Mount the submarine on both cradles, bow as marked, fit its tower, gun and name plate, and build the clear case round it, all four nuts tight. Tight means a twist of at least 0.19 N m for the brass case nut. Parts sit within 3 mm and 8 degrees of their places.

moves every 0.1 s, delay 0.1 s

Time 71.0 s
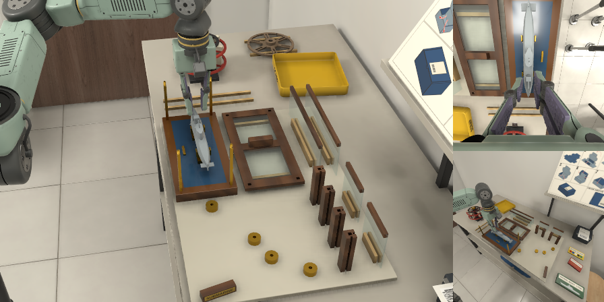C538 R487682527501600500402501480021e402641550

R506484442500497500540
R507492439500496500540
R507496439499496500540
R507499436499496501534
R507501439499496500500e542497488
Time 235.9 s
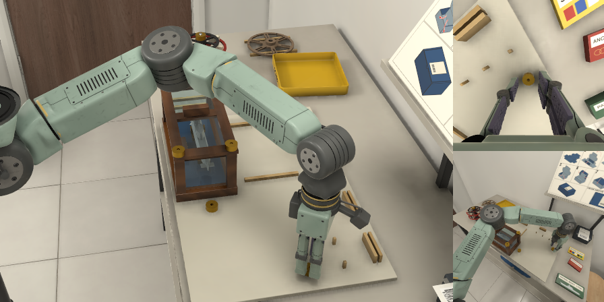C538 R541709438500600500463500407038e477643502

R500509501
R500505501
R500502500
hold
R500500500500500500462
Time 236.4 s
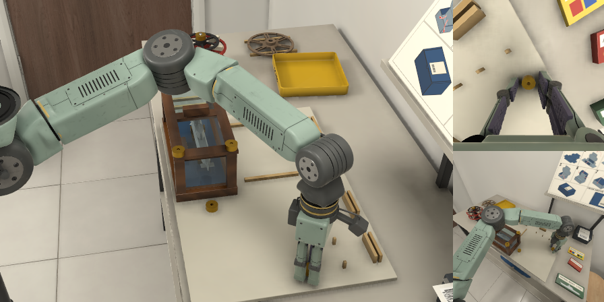C538 R541712438500600500463500407038e478644502

hold
hold
hold
hold
hold
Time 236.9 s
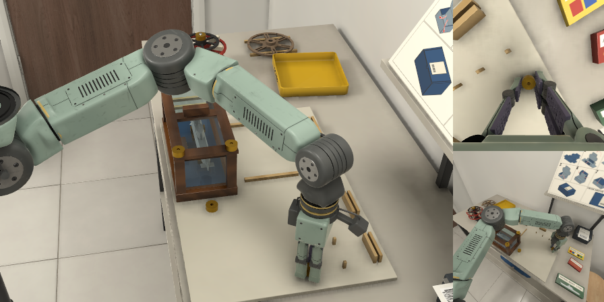C538 R541712438500600500463500407024e477644502

hold
hold
hold
hold
R499489501
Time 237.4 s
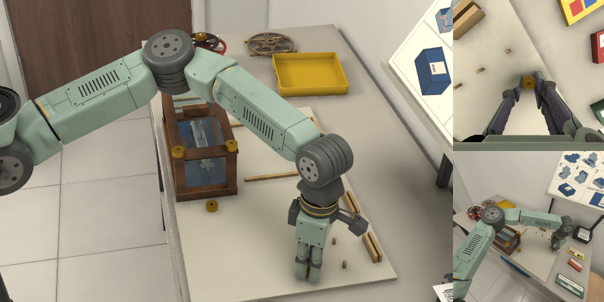C538 R541712438500600500463500407024e477644502

R498477503500498500500
R495465513500490500500
R491460523500482500500e486488518
R487463532500475500500e482490524
R485471537500471501500e480493527
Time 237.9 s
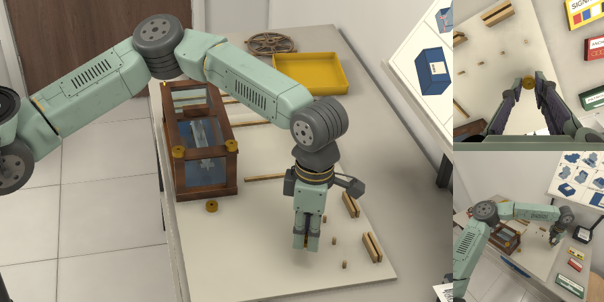C538 R537695447501600500486500401024e471637510

R484477540500469501500e478497529
R484482541500468501500e475494528
R484486541500468501500e473491525
R483487541501468501500e474499526
R483489541501469501500e474502525
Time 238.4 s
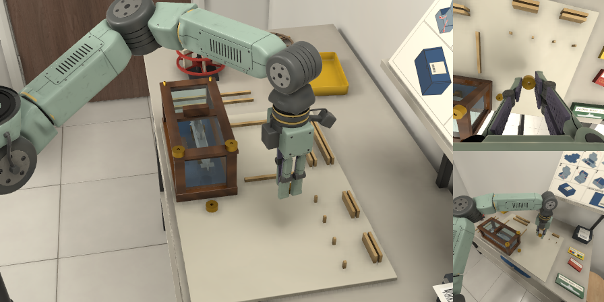C538 R528685469500600500545500411024e457634525

R483491542500467500500
R483492541500467500500
R483493542500467501500e470493517
R484493543500467501500e473505519
R484494542500467500500e473506518
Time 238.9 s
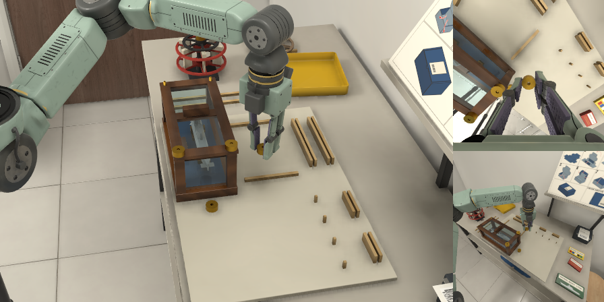C538 R519680493500600500589500455024e440633536

R483495541500468500500
R483495541500468501500
R484496542500468501500
R483496542501467501500
R483495543501467500500e474501509
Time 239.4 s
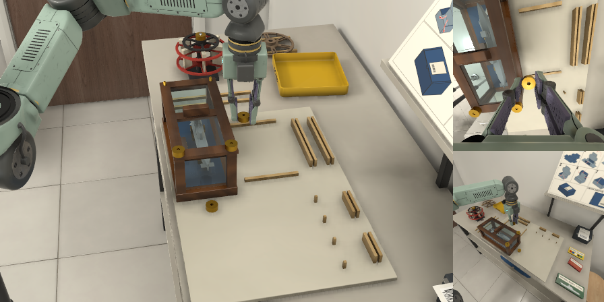C538 R509678516500600500599500516024e424630542

R483495542500468500500e478510511
R483497543500467500500e478505508
R484498541500467500500
R484497541501468501500
R484498542500468501500
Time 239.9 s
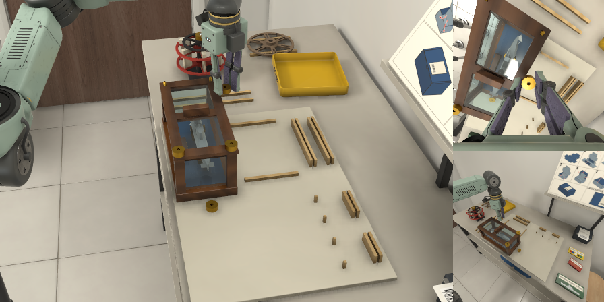C538 R500676539500600500571500571024e412631546

R484500539500470500500
R486502534501474500500
R490505524501481500500
R495507513500490500500
R497505505500496500500
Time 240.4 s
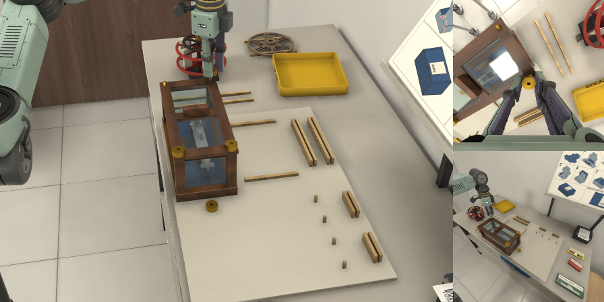C538 R494678555500600500535500594024e405630546

hold
R500500500501500500500
hold
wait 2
R501500499
R501501499
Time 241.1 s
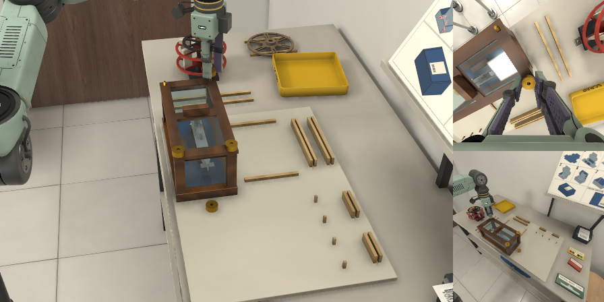C538 R494678555500600501534500594024e405630546

R501504499
R500506500
R500507500
R500506500
R500504500
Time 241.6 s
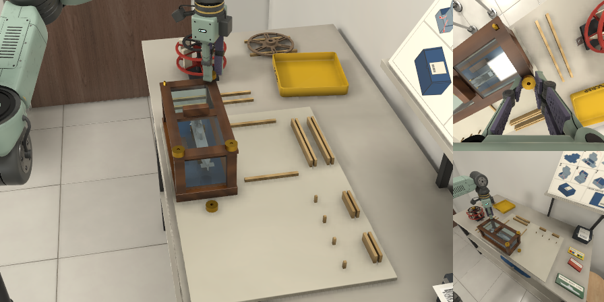C538 R494681555500600501534500594024e405631547

hold
hold
R501501500500509500507
R500501500500521500500
R500501500499538500500
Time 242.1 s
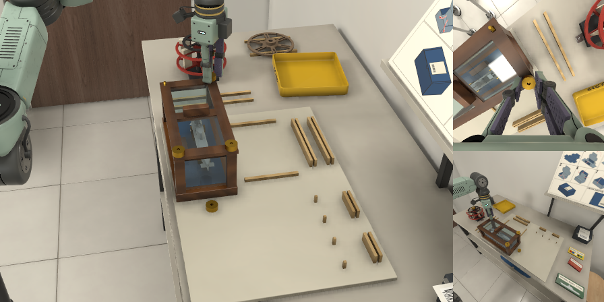C538 R494681555500600501548500588024e405632547

R500501500499552500500e502518507
R500501500500557500500
R501501500500559500500
R501501500500559500500
R501501500500559499500
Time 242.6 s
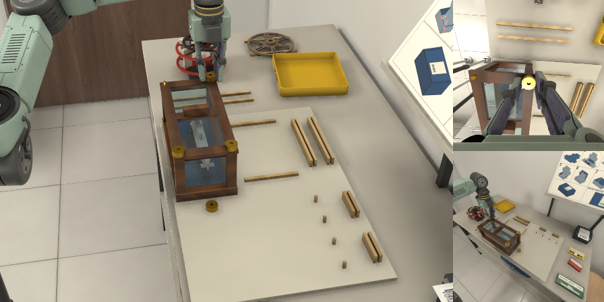C538 R494681555500600500600500503024e406640550

R501501500500560500500e501508502
R501501500500559500500e500500500
R501501500500560500500
R501501500500559500500e501504501
R501501500499559500500e500498499
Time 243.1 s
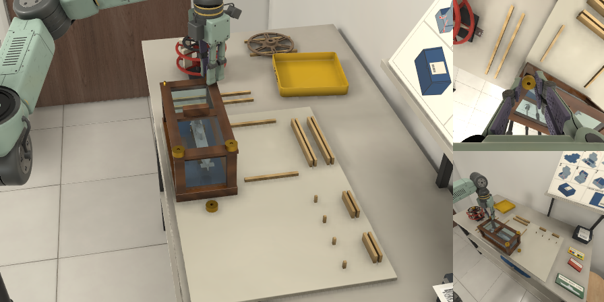C538 R494681555500600500546500411024e406643551

R501501500500560500500
R501501500500559500500e500500500
R501501500500558500500e500497499
R501501500500558500500
R501501499500559500500e500504501
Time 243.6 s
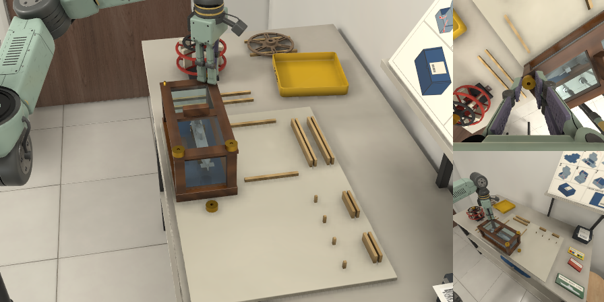C538 R494681556500600500440500420024e406642550

R501501499500560500500e499497499
R501500499499559500500
R501500499499560500500e500500500
R501500499500559500500e499496499
R501500499500559499500
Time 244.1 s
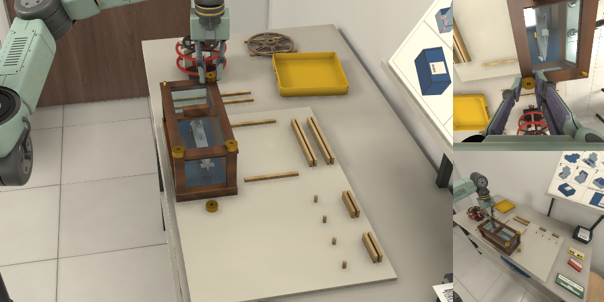C538 R494681555500600500402500520024e407642550

R501500499500559500500e501504501
R501500499500560500500e499497499
R500500499500557500500
R500500500500543500500
R501500500499528500500
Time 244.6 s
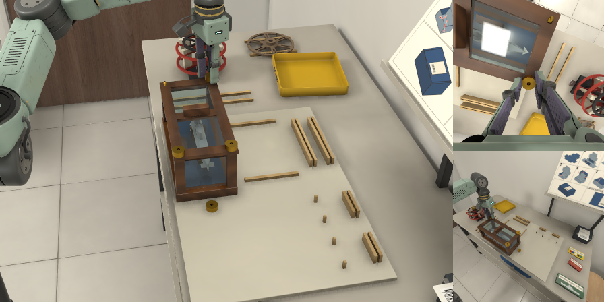C538 R494681555500600500466500594024e407643551

R501500499500514500500
hold
hold
R500500500499488499510
R500500500499474499507
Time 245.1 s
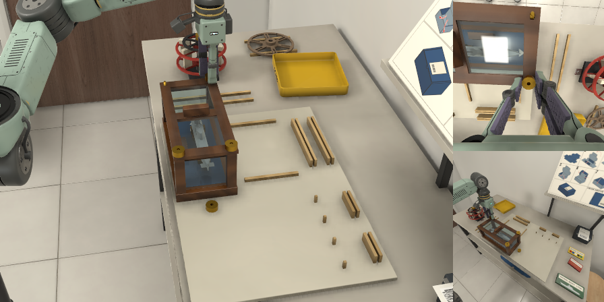C538 R494681555500600500472500596025e407644551

R500500500500458500500e497489497
R500500500500447500500
R500499501500442500500
R500500501500441500500
R500500500500441500500
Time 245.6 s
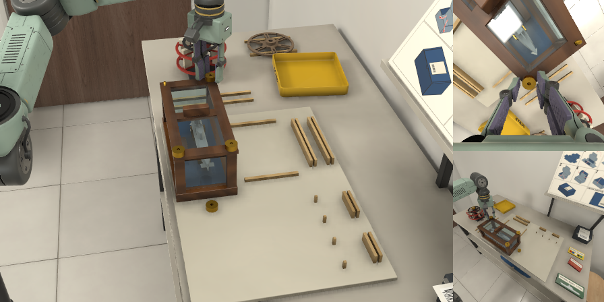C538 R494681555500600500405500532032e406638549

R499500500500440500500
R499500500500441500500
R500500500500441500500e499495498
R500500500500442500500
R500500500500441500500e500501500
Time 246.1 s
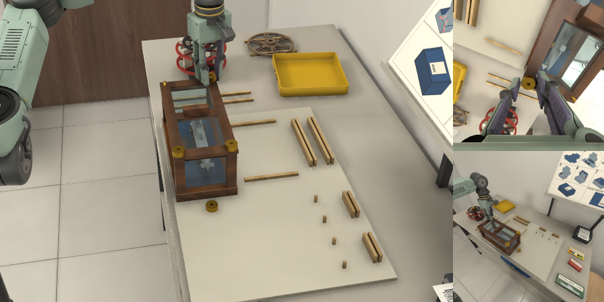C538 R494682555500600500430500428032e405633547

R500499500500441500500
R500500500500441500500e500502501
R500500500500441500500e500502501
R500501500500441500500e500499500
R500500500500441500500e500502501
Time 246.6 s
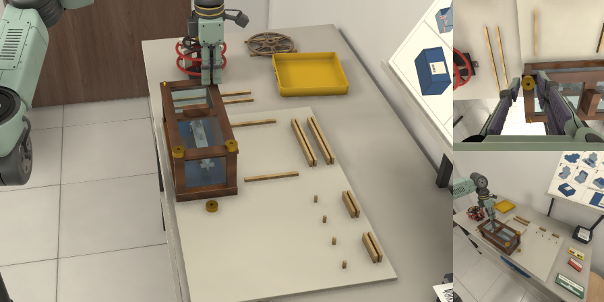C538 R494681555500600500534500406032e405633547

R500499500500441500500
R500500500500440500500e500501500
R500500500500441500500
R500501500500442500500e500502501
R500499500500440500500e501501501
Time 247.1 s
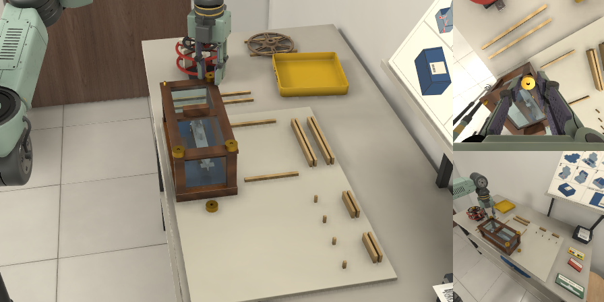C538 R494681555500600500600500490032e404633547

R500500500500441500500e501500500
R500500500500441500500e501500500
R500500500500442500500
R500500500500443500500e501500500
R500500500500455500500
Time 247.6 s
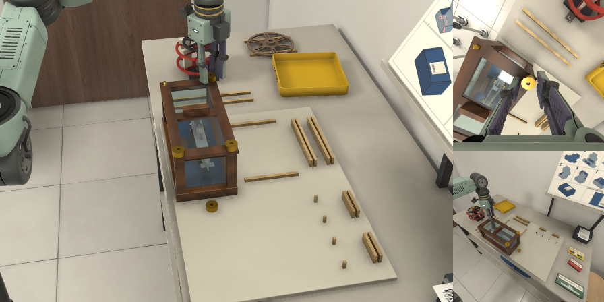C538 R494681555500600500553500585032e404632547

R500501500499470500490e501502501
R500500500500495500500
R500500500500521500500
R500500500500542500500
R500500500500554500500
